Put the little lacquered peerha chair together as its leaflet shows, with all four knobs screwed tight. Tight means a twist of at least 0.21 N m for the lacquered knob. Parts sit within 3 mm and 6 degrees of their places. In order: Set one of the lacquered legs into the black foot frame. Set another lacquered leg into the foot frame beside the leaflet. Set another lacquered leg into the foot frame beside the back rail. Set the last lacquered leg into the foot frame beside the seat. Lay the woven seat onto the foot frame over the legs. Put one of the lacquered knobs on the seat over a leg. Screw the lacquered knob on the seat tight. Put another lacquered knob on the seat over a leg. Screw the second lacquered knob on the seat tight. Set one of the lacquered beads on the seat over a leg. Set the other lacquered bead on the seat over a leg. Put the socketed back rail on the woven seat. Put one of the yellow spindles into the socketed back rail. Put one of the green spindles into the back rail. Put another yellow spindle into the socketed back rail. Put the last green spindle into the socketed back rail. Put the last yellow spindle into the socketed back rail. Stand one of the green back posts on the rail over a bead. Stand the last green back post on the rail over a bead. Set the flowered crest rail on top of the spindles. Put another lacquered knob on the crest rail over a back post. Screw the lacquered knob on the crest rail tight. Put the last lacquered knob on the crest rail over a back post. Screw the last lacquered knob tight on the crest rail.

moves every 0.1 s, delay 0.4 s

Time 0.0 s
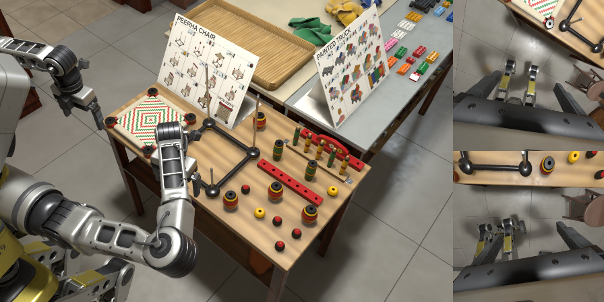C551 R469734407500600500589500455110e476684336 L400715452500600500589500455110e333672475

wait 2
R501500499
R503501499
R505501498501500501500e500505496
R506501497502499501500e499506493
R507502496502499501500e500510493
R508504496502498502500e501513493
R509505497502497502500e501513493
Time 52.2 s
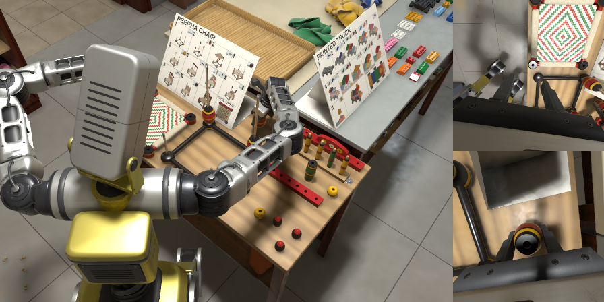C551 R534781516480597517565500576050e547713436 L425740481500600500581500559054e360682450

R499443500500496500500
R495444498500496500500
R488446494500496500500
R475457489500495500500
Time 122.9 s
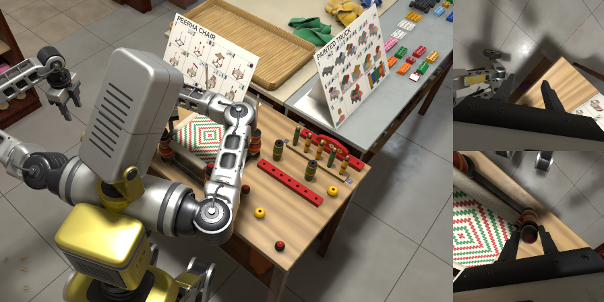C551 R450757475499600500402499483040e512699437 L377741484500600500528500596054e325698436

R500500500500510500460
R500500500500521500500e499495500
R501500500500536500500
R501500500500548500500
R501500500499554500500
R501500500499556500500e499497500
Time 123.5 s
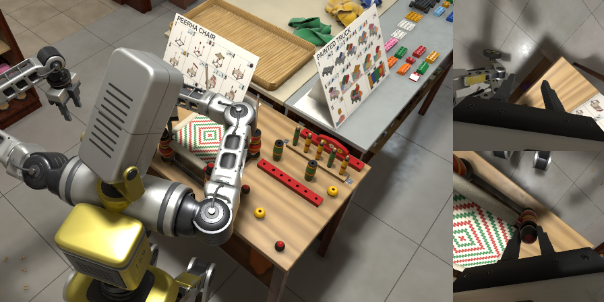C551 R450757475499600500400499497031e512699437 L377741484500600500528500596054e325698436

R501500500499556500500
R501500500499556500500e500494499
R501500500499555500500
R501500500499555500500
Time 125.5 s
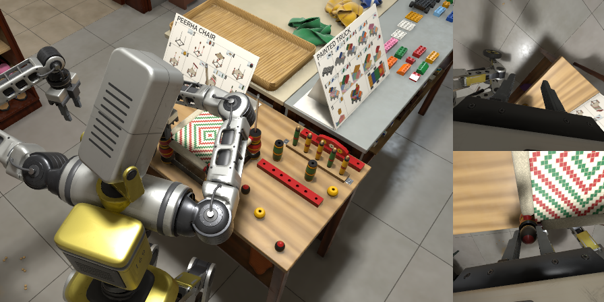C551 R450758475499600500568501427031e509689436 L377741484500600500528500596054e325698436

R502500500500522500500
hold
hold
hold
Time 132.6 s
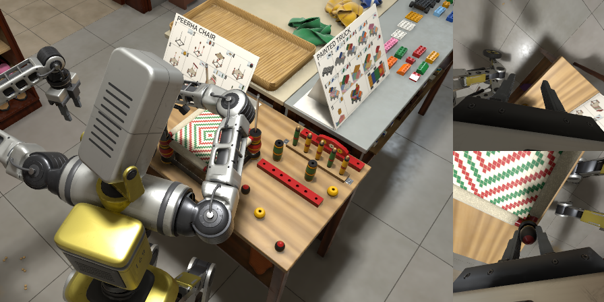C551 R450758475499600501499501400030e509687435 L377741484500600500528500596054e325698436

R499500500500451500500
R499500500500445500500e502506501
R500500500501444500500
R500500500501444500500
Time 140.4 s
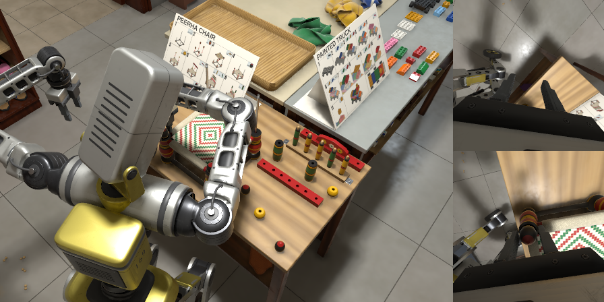C551 R450758475499600500546501589040e511696437 L377741484500600500528500596054e325698436

R500500500501443500500e501502500
R500500500501443500500
R500500500501444500500
R500500500500444499500
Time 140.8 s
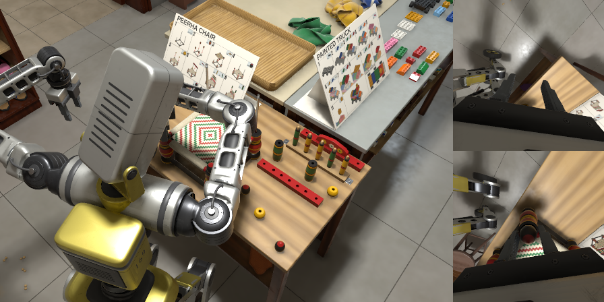C551 R451758475499600500466499594040e512698437 L377741484500600500528500596054e325698436

R500500500500445499500e499501500
R499500500501452500500
R500500500501462500500
R500500500500478500500
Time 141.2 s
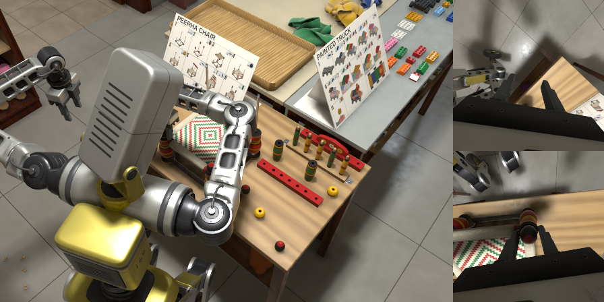C551 R451758475499600500408499539040e512699437 L377741484500600500528500596054e325698436

R500500500
R500500500500499500500
hold
R500500500500502500460
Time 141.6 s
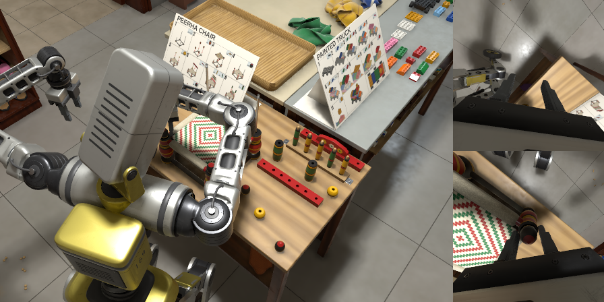C551 R451758475499600501403499476040e512700437 L377741484500600500528500596054e325698436

R500500500500510500500
R501500500500521500500
R501500500500536500500e500496500
R500500500499549500500
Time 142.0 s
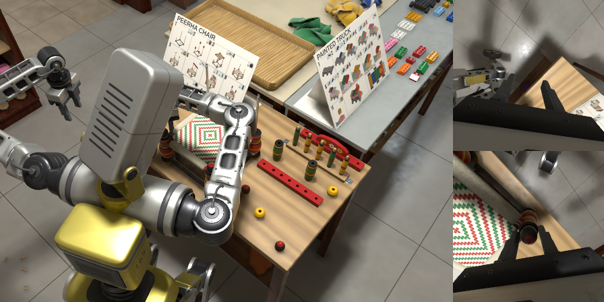C551 R450758475499600500403499474031e512700437 L377741484500600500528500596054e325698436

R500500500499555501500
R501500500499557501500e500497500
R501500500499557500500
R501500500500557500500e499494500
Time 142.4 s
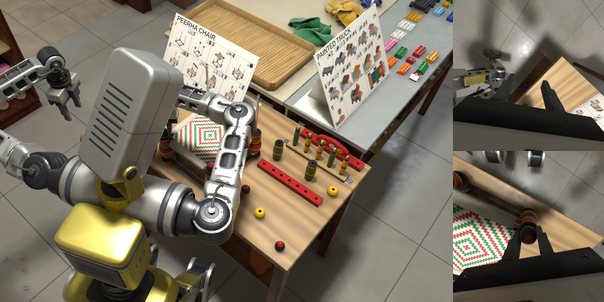C551 R450758475499600500403499522030e512699437 L377741484500600500528500596054e325698436

R501500500499557500500
R501500500499555500500
R500500500499542500500
R499500500500528500500e498496500
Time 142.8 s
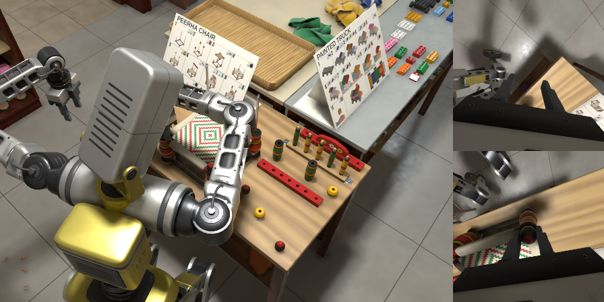C551 R450758475499600501450499587030e512698437 L377741484500600500528500596054e325698436

R500500500500521500500
R500500500500519500500
R500500500500520500500
R500500500500520500500
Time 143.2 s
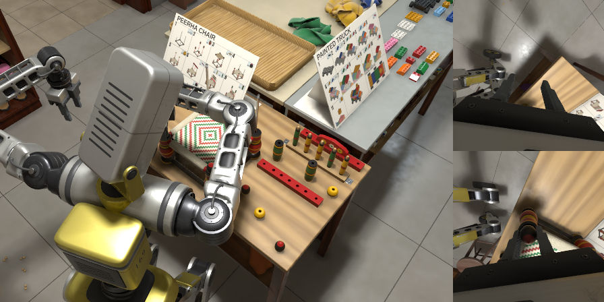C551 R451758475499600500509500600031e511697437 L377741484500600500528500596054e325698436

R500500500500520500500
R500500500500520501500
R500500500500520501500e500497500
R500500500499520500500
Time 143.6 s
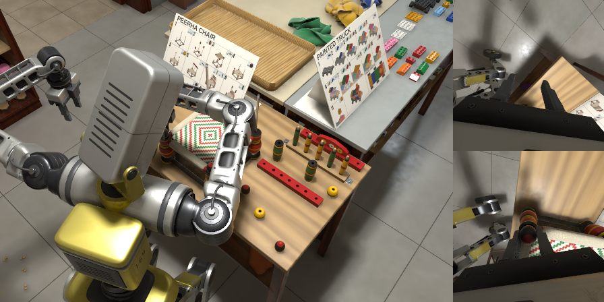C551 R450758475499600501536500593031e511696437 L377741484500600500528500596054e325698436

R500500500499519500500
R500500500500521500500
R500500500500534500500e500495499
R500500500500546500500
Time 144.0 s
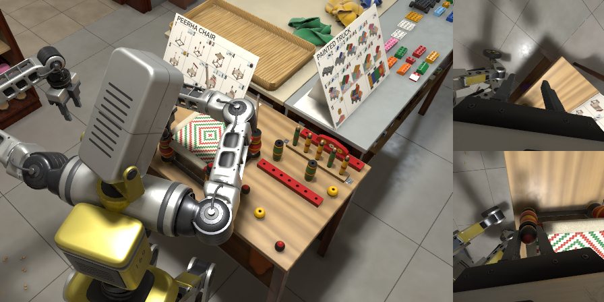C551 R451758475499600500560500580031e511695437 L377741484500600500528500596054e325698436

R500500501499541500500
R500500501499529501500
R501500500500521500500
R501500500500519500500e500495499
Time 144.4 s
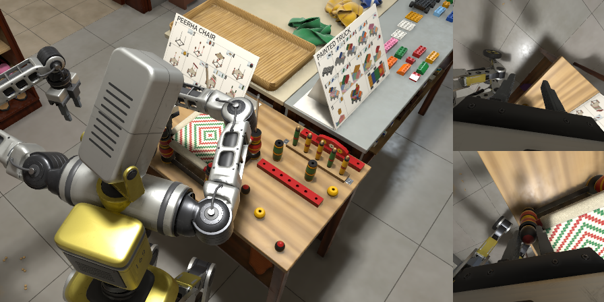C551 R450759475499600501590500544032e511694436 L377741484500600500528500596054e325698436

R501500500500519500500
R501500501500522500500
R501500500500535500500
R501500500499547500500e499494499
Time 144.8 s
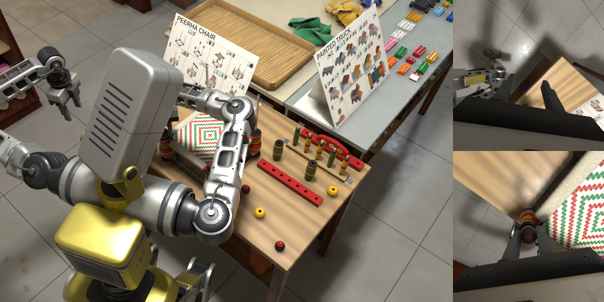C551 R450758475499600500599501510030e511693436 L377741484500600500528500596054e325698436

R501500500499541500500
R501500501500528500500
R501500500500521500500
R501500500500520500500
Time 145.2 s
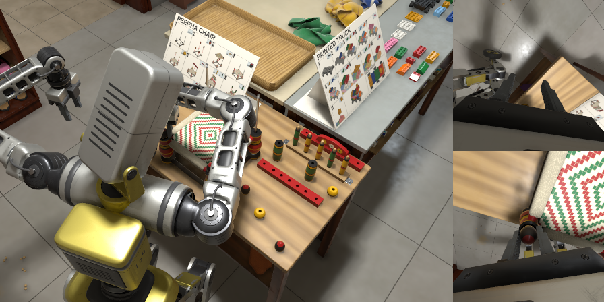C551 R450758475499600500593501463031e510692436 L377741484500600500528500596054e325698436

R501500500500520500500
R500500500500522500500
R500500499499535500500e497493499
R500500499499547500500
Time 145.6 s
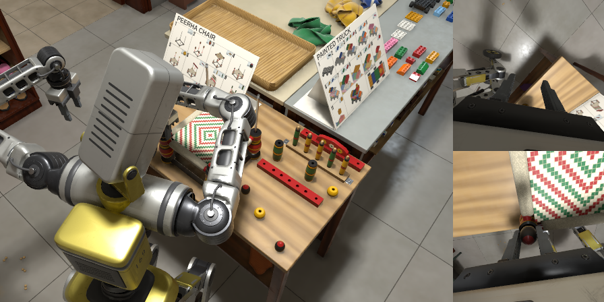C551 R450758475499600500575501434031e510691436 L377741484500600500528500596054e325698436

R500500500499547500500
R500500500500539500500
R500500500500524500500
hold
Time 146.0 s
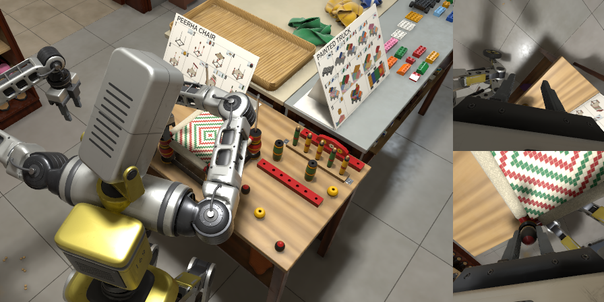C551 R450759475499600500535501407031e509689436 L377741484500600500528500596054e325698436

hold
hold
R500500500500500500523
hold
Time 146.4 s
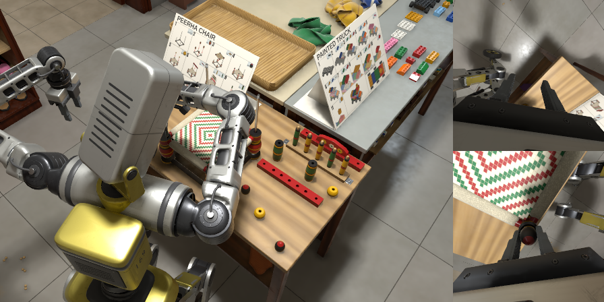C551 R451759475499600500499500400031e509688436 L377741484500600500528500596054e325698436

hold
hold
R503494500
R508485499500498500500e508489495
R522481497500495500500e520486491
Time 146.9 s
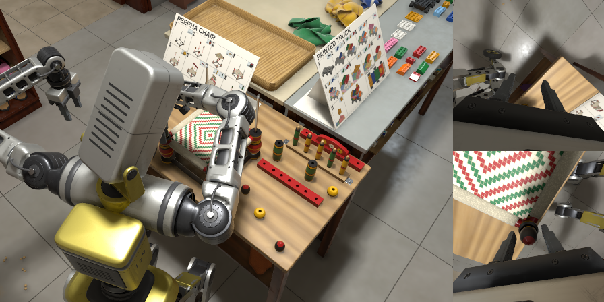C551 R451758475499600500499500400054e509688436 L377741484500600500528500596054e325698436

R540485495500491500500e535489487
R552490493500488500500e546494482
R556493491500486500500e547497479
R554493485500486500500e545497475
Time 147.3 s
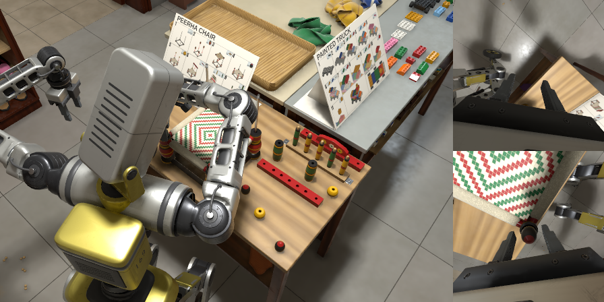C551 R455754475499600500503500400054e513684434 L377741484500600500528500596054e325698436

R551493477500486500500e544496470
R545493468499485499500
R539493460499485499500
R533495455500486500500
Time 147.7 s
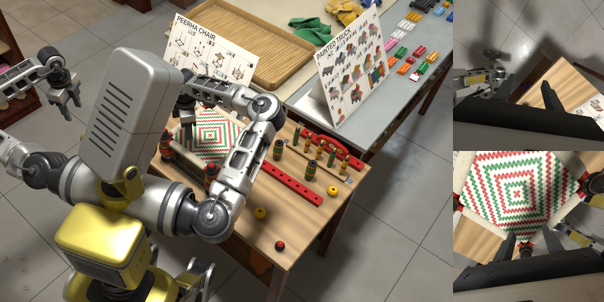C551 R477750471499600501522501402054e532682425 L377741484500600500528500596054e325698436

R530498452500486500500
R529504452499485499500
R531513455499485499500e527509456
R533522460499485499500e525515455
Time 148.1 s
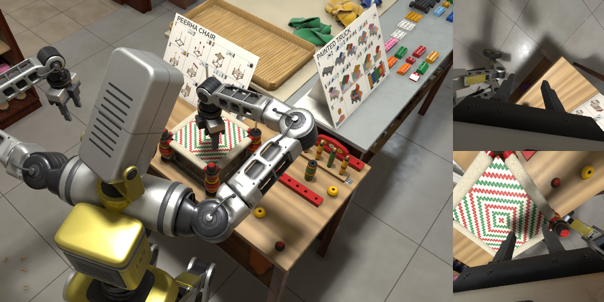C551 R495747455499600501542501409054e550682409 L377741484500600500528500596054e325698436

R534530466499484500500
R534536471499484500500
R534538475500485499500
R533538476500485499500
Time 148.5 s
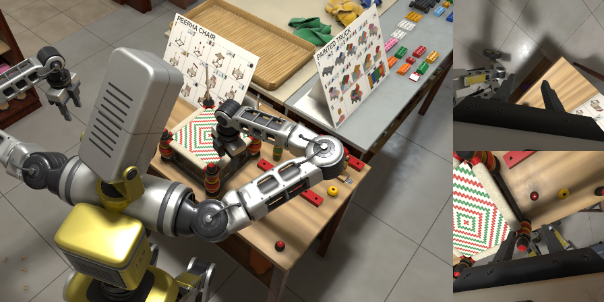C551 R508752436499600501561501421054e563686389 L377741484500600500528500596054e325698436

R532538477500486499500
R527535481500488500500
R518528487500492500500
R509518494500496499500
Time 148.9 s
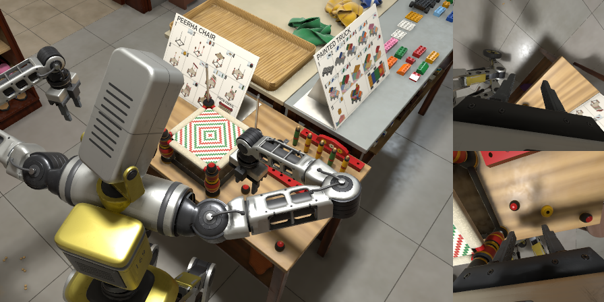C551 R522768424499600500578501437054e569698371 L377741484500600500528500596054e325698436

R503507498
R501501500
R500499500500500500500
hold
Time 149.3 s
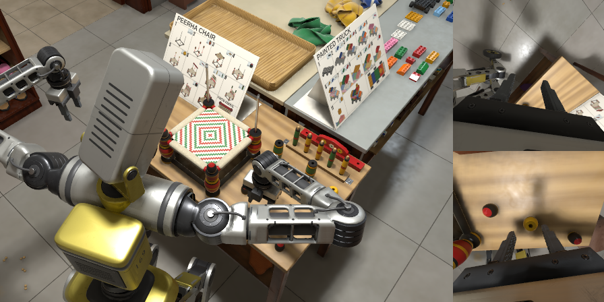C551 R530780418499600500585501447054e569703361 L377741484500600500528500596054e325698436

hold
R501508500
R501517500
R500522500
R500522500
R500518500
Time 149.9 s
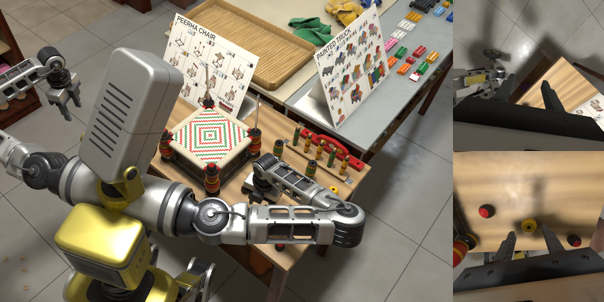C551 R530780418500600500585500448054e569704362 L377741484500600500528500596054e325698436

R500512500
R500506500
hold
hold
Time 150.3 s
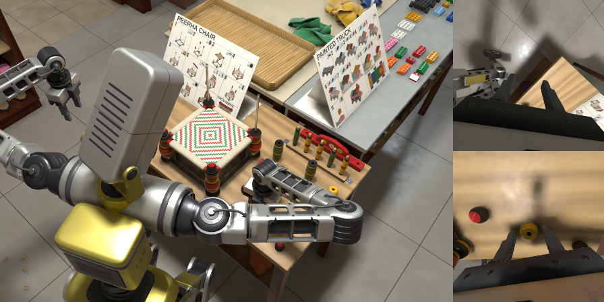C551 R531789418500600500585500448054e569706365 L377741484500600500528500596054e325698436

hold
R500500500500500500474
hold
hold
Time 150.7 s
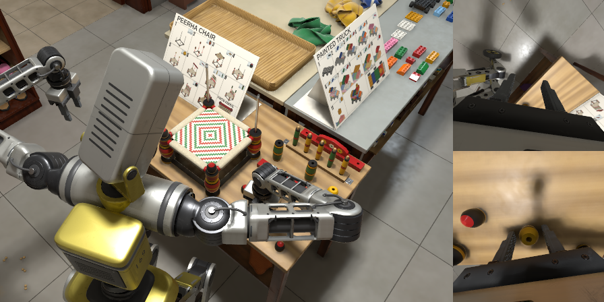C551 R531792418500600500585500448054e569706365 L377741484500600500528500596054e325698436

hold
R500494501
R500483502500500500490
R500470505
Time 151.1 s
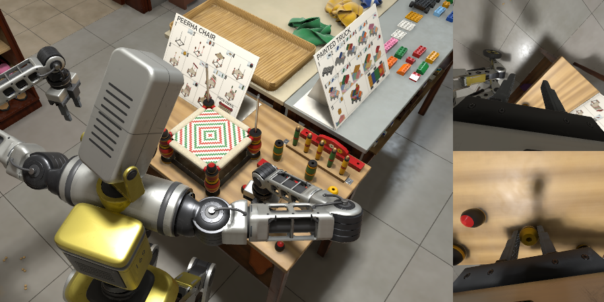C551 R531792418500600500585500448035e569706365 L377741484500600500528500596054e325698436

R499459509
R499452513
R499449514
R499449514
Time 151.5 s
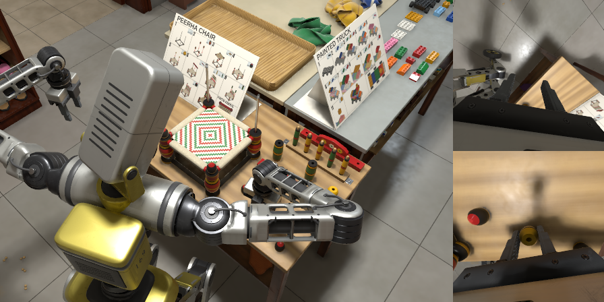C551 R531785419500600501585500448035e569705364 L377741484500600500528500596054e325698436

R500449514
R500449515e497479513
R499449517e497479515
R499451520e495479520
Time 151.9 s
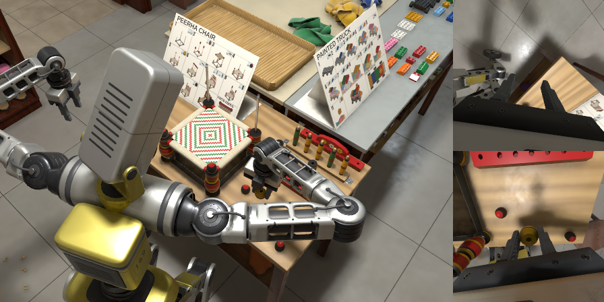C551 R530764425500600501585501448035e569700364 L377741484500600500528500596054e325698436

R499454525e493479525
R499458532e490477531
R498463538
R498469542
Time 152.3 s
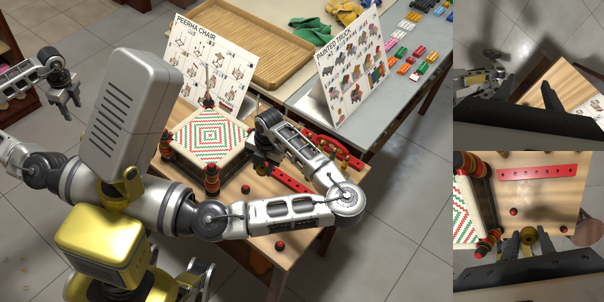C551 R530742432500600500585500448035e568692370 L377741484500600500528500596054e325698436

R498473545
R498476548
R498477548
R498477547e472485538
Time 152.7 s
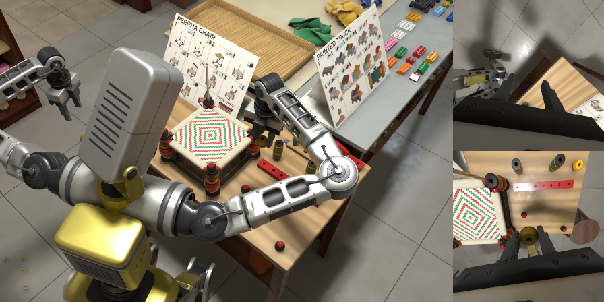C551 R530726447500600500585500448035e563683384 L377741484500600500528500596054e325698436

R499478546e469486537
R499481540e470490532
R499487529
R500492517
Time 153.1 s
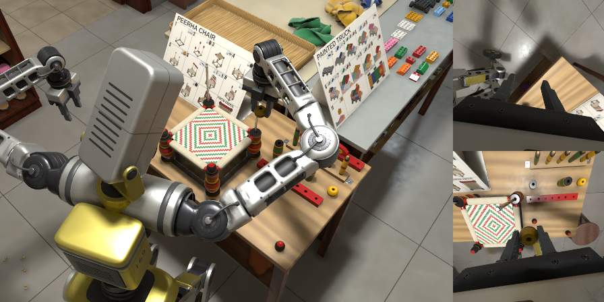C551 R529716467499600499585500448035e553677401 L377741484500600500528500596054e325698436

R501497507
hold
hold
R500500500
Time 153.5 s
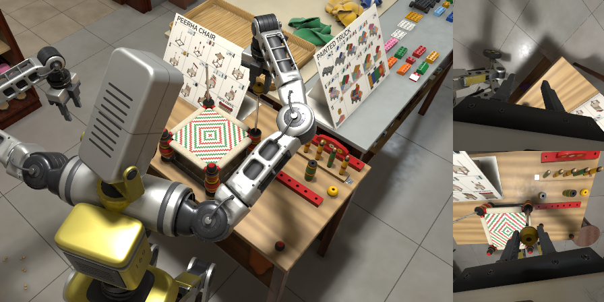C551 R528709480499600500585500448035e543674412 L377741484500600500528500596054e325698436

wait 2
R501508500500500500506
R501515500
R501515500
R500511501
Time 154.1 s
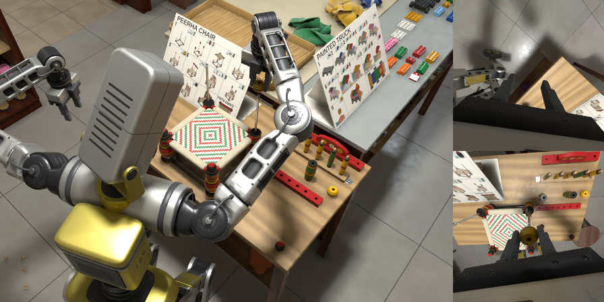C551 R528709481500600500585500448035e542674412 L377741484500600500528500596054e325698436

R500511500
R500512500
R500514500503500498500
R500515500507500495500
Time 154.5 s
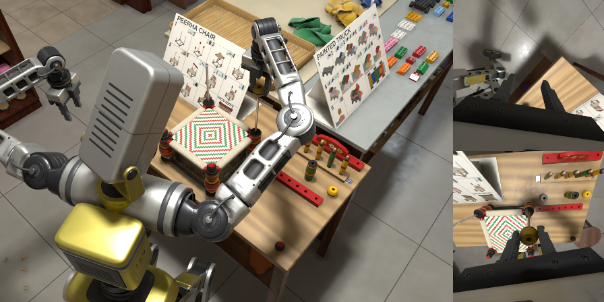C551 R528715481500600500585500448036e544676412 L377741484500600500528500596054e325698436

R501513501511500493500
R501510501514500491500e514498482
R501510501516500491500e514498481
R501510501516500491500e512500483
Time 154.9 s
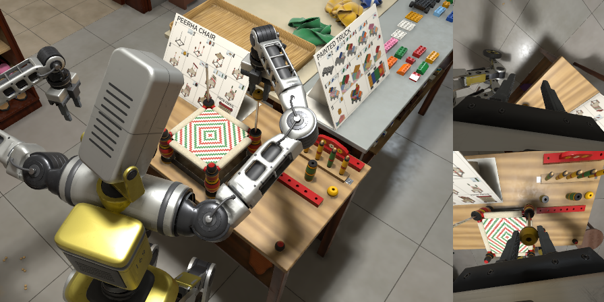C551 R528720481503600505585500448036e547678410 L377741484500600500528500596054e325698436

R501511501515500491500e510502486
R501510501515500491500
R501510501515500491500
R501509501515500491500
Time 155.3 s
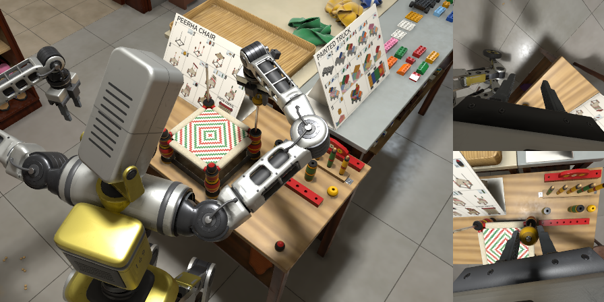C551 R529725481517595527585500448036e553678403 L377741484500600500528500596054e325698436

R501510501514500491500
R501512500513500492500
R500523500509500495500
R500536500504500498500e502513505
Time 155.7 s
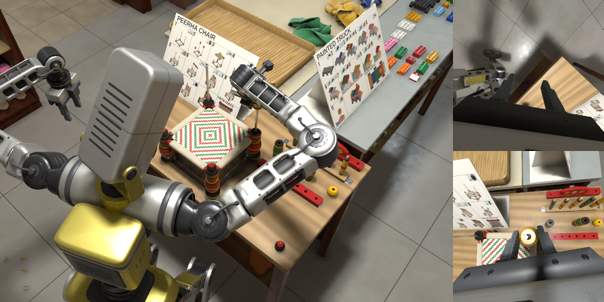C551 R529729482529583548585500448036e556679398 L377741484500600500528500596054e325698436

R500543500501500499500e500515509
R500543500e500517509
R500536500e500516508
R500527500e500513506
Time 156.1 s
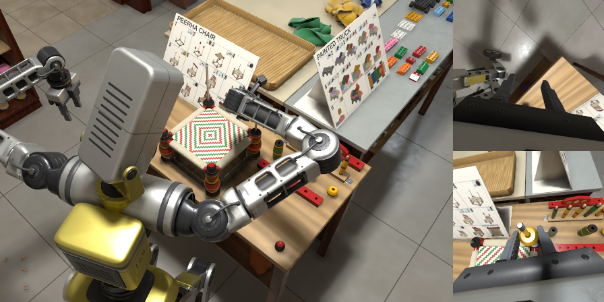C551 R529738482536573559585500448036e558684398 L377741484500600500528500596054e325698436

R499517499e500509504
R500512499e500505502
R500506500
hold
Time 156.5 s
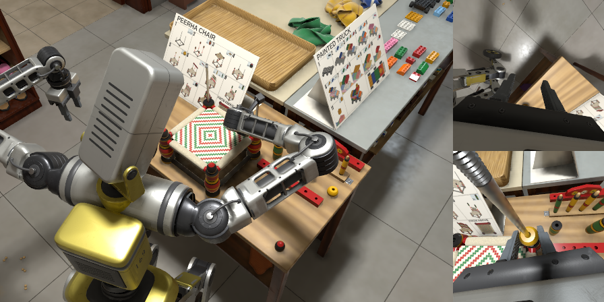C551 R529753482536572559585500448036e558690402 L377740484500600500528500596054e325698436

hold
R500500500500500500518
hold
R500500500
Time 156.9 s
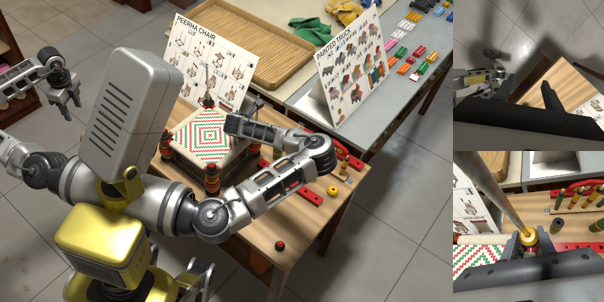C551 R529757482536572559585500448036e558692402 L377741484500600500528500596054e325698436

hold
R499495496500501500500
R498487489500503500500
R499483476500508500500
R501487459500514500500
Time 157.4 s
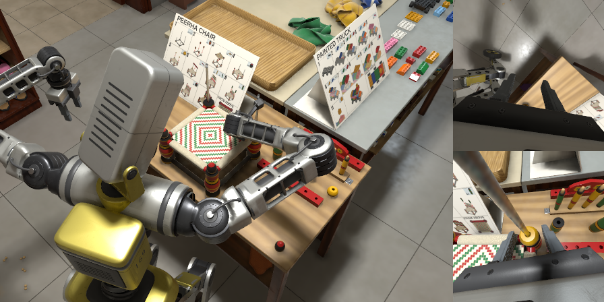C551 R529757482536572559585500448054e558692402 L377741484500600500528500596054e325698436

R503491448500520500500e503494491
R504494443500522500500e501493493
R509494444500524499500
R519494446500525499500
